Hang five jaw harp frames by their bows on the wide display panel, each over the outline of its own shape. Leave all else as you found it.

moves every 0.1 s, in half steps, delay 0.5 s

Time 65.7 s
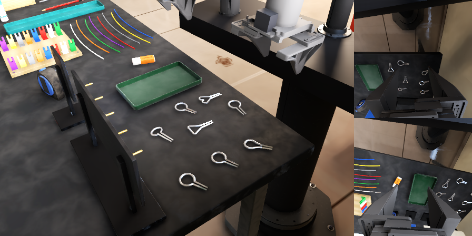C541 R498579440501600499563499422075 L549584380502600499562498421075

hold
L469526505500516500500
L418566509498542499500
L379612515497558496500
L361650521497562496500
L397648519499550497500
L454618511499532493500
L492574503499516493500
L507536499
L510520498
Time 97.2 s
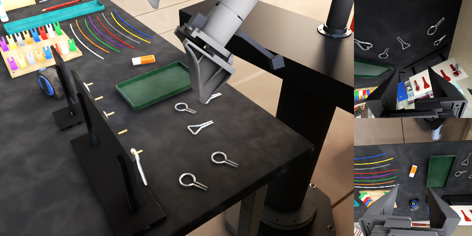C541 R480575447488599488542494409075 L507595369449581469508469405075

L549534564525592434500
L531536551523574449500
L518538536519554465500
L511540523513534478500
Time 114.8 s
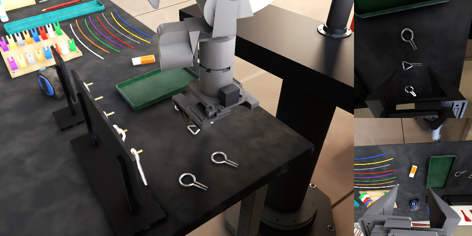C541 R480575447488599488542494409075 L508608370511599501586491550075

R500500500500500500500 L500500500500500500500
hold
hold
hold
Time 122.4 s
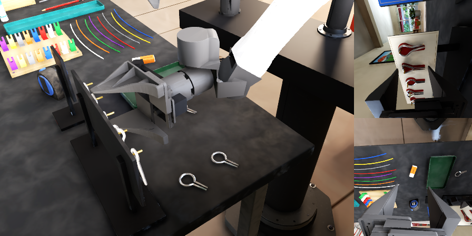C541 R480575447488599488542494409075 L457591350423509436510599501075

L525448521
L526444524
L526446524
L524450519500500513500
L518454513501500512500
L512458508
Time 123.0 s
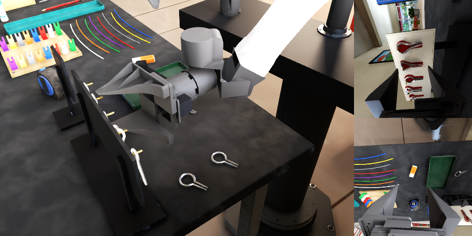C541 R480575447488599488542494409075 L460592351424510436511599502075

L506458505500498509500
L502456505
hold
hold
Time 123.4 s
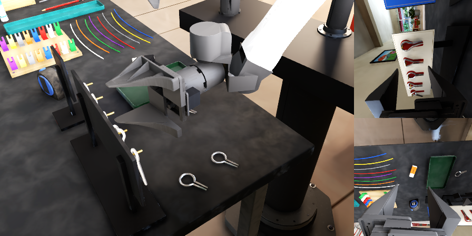C541 R480575447488599488542494409075 L464590354424509436511599501075

hold
hold
L513458482482510496500
L528458456462522482500
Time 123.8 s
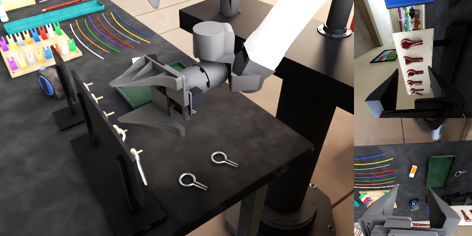C541 R480575447488599488542494409075 L464590354424509436511599501075

L553462419444530468500
L570462385433534463500
L580464363431532464500
L577470369434530466500
L558474395446526469500
L533476423459522475500
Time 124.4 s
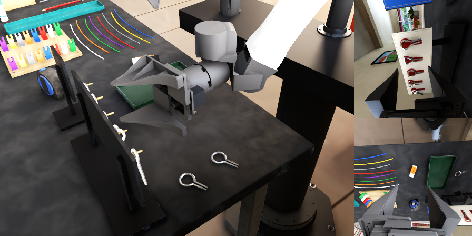C541 R480575447488599488542494409075 L467591352422510438517598494075

L513470451471516486500
L498468477481512493500
L491466491489508499500
L490462497
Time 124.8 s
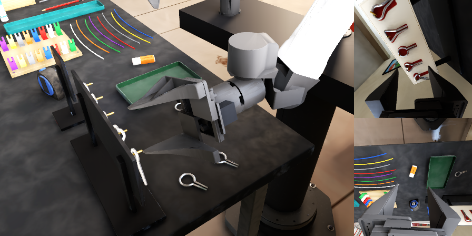C541 R480575447488599488542494409075 L480591329419510443534588467075

hold
hold
L494466499
hold
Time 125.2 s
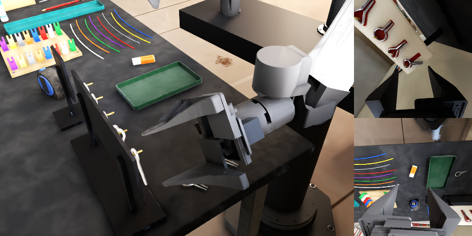C541 R480575447488599488542494409075 L484591320417510445540580455075

L493470501496502503500
L488494507498504499500
L482518514500504496500
L477526511504504495500
L472530507506504496500
L476536495507502495500
L481538484507500495500
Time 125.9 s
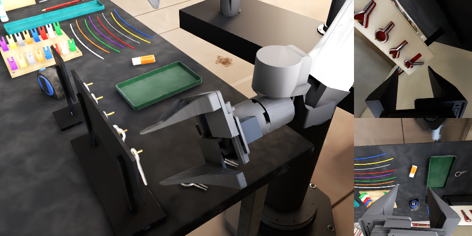C541 R480575447488599488542494409075 L483590320416510446539580454075

L485530481
L487524485
L490522488
L495520488
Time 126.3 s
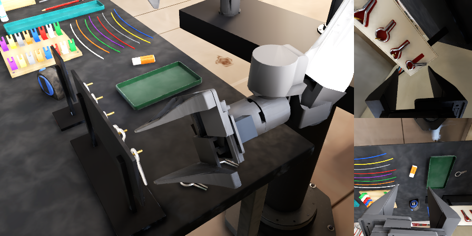C541 R480575447488599488542494409075 L480590320416509447538580454075

hold
hold
hold
hold
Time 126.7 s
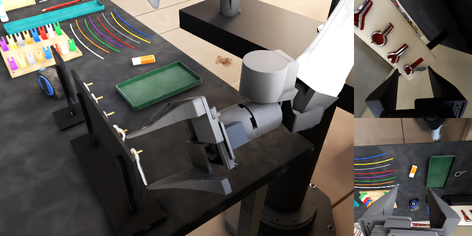C541 R480575447488599488542494409075 L478590318416510447538580454075

hold
hold
hold
L499530497505500494500
L501534498506498492500
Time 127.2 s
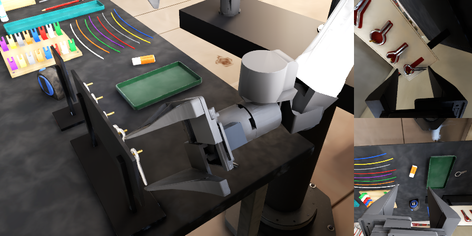C541 R480575447488599488542494409075 L478590317416510447539580454075

L502536492506494492500
L504532487505492494500
L500528491504496495500
L496524498504500495500
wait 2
L497522501504502497500
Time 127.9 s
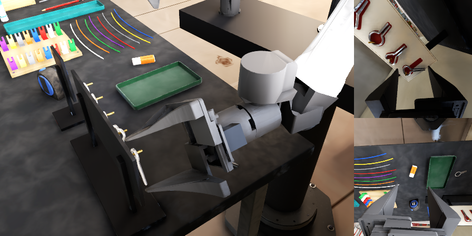C541 R480575447488599488542494409075 L478591317417512446540580455075

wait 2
L496512498502500501500
L495504497500500504500
L493502501502502505500
L491502505502504505500
L493504501500502504500
L495504497501500503500
hold
L497506496
hold
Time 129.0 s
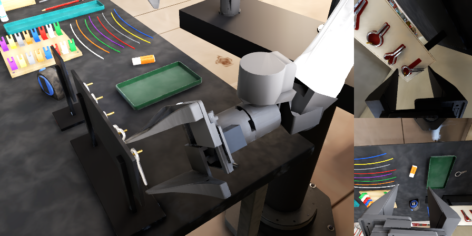C541 R480575447488599488542494409075 L478591317416512446540580455075

hold
hold
L496506498501500503469
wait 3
L497492496500500504500
L503466495498500508500
L507454499497500510500
L507452508
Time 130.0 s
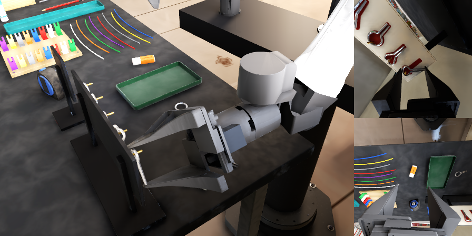C541 R480575447488599488542494409075 L478591317416511446540580455054

L513452515
L518452518
L523454518500498513500
L524456519504498515500
L522468519518496522500
L515490519537492529500
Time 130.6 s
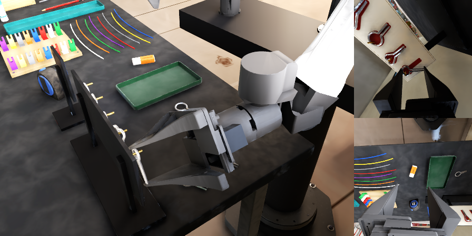C541 R480575447488599488542494409075 L479591318416512446540580455054

L507500517551490536500
L504498515558488541500
L502498514561486543500
L502506514561488543500
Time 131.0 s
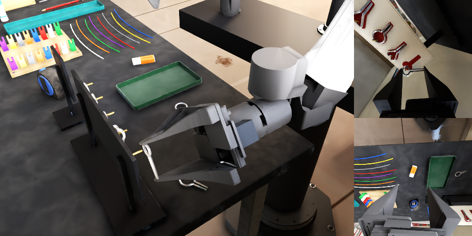C541 R480575447488599488542494409075 L482591320416512446540581456054

L502514514559488538500
L502518514555490533500
L497518505543492526500
L490518493527496513500
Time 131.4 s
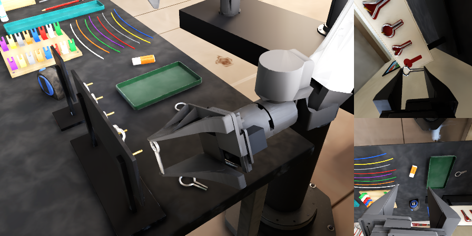C541 R480575447488599488542494409075 L484590321417511445529592475054

L487520485513498504500
L485516481
L485512486
L490512488503500499500
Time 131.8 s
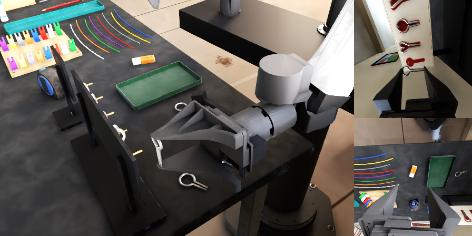C541 R480575447488599488542494409075 L484590323418512445513599502054

hold
L499522493
hold
hold
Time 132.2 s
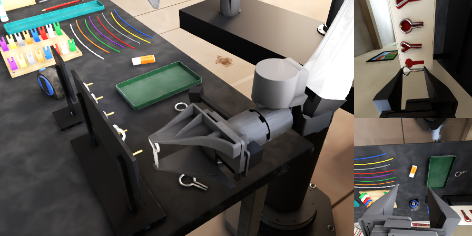C541 R480575447488599488542494409075 L482590322418512444510599506054

hold
L495524491506498496500
L495528488506496496500
L491528487506494496500
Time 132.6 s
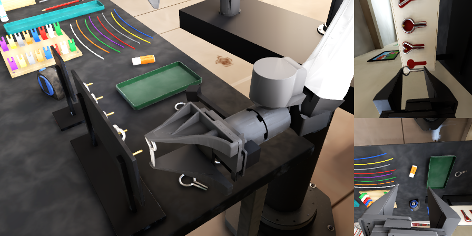C541 R480575447488599488542494409075 L482589321418511444509599506054

L490528488
L486528487504494495500
L483526485504494495500
L480526481504494495500
L478524481
L484524483
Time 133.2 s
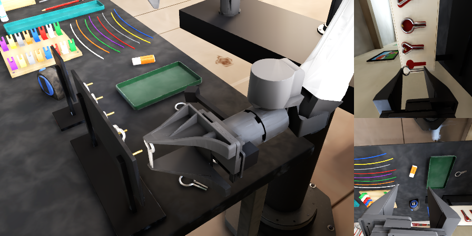C541 R480575447488599488542494409075 L481590321418511444509599507054

L488526488504496497500
L494526490
hold
hold
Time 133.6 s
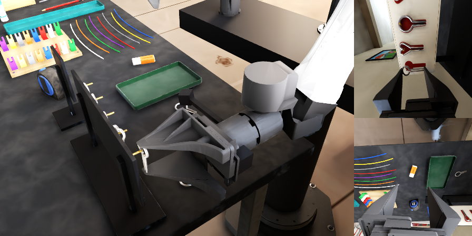C541 R480575447488599488542494409075 L478590319419511443509599507054

hold
hold
hold
hold
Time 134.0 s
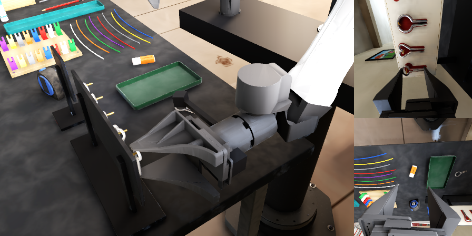C541 R480575447488599488542494409075 L477591318419512442509599507054

L499516493504498497521
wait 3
L500498496502498501500
L506468496498496508500
L511450505497498512500
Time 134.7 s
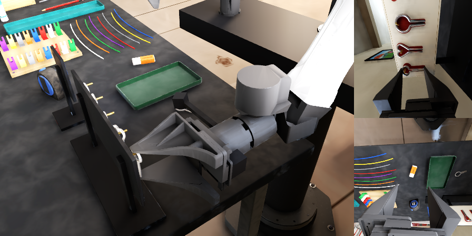C541 R480575447488599488542494409075 L477591318419512442510599507056

L516444517
L529442527496500513500
L541438535
L550442542
L559452547
L556460541497498510500
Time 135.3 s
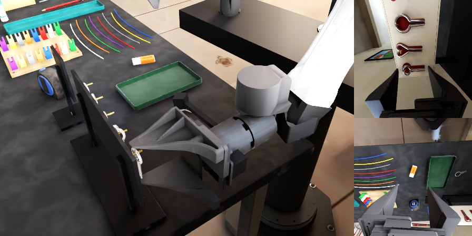C541 R480575447488599488542494409075 L478592319419512442510599507075

L543464530
L524466519498498508500
L511466510
L505466504
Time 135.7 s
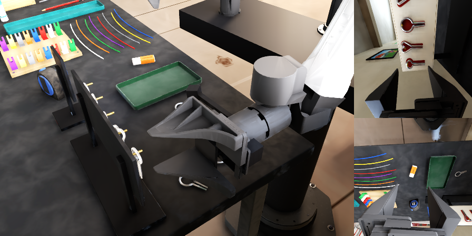C541 R480575447488599488542494409075 L485590324419512443509599507075

hold
hold
hold
hold
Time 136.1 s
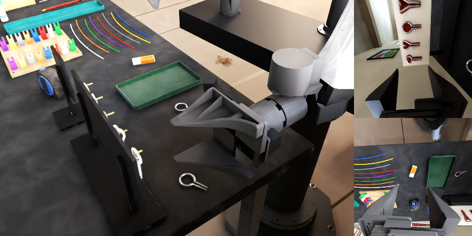C541 R480575447488599488542494409075 L491590328419512443510599507075

hold
hold
hold
hold
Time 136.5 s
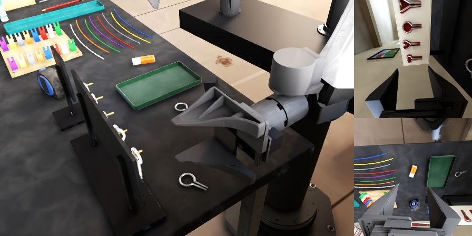C541 R480575447488599488542494409075 L491590328419512442510599507075

hold
hold
hold
hold
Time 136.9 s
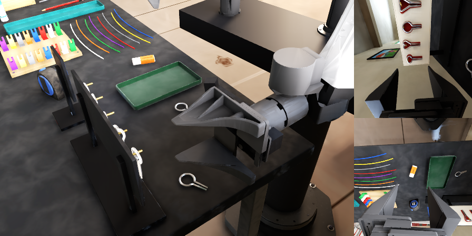C541 R480575447488599488542494409075 L491590328419512442510599507075

done
